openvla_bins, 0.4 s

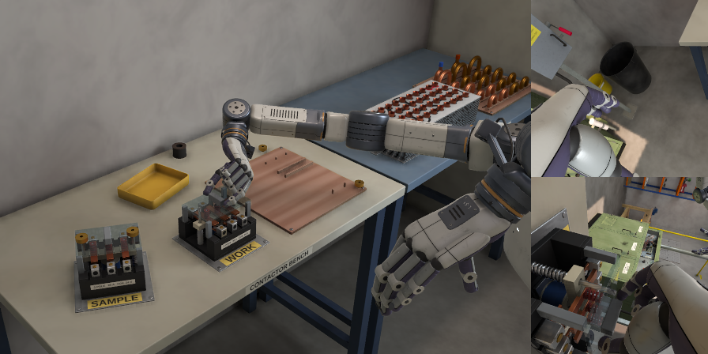R -108 44 1465, -60 74 -29, 73 36 -58, 33, tips 15 14 124, 15 80 126, 6 44 69, -10 41 60, -22 40 54. L 197 137 784, -3 86 51, 99 -6 16, 96, tips 15 12 123, 21 -106 124, 4 -106 125, -13 -107 122, -28 -104 102. Base. Camera 904, 3 -86 -51

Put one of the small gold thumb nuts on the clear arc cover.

147 108 130 135 136 119 68 128 132 128 128 123 128 128 127 131 128 127 132 129 127 132 128 128 128 128 128 128 255 128 128 128 128 128 128 128 128 128 128 128 128 128 128 128 128 128 128
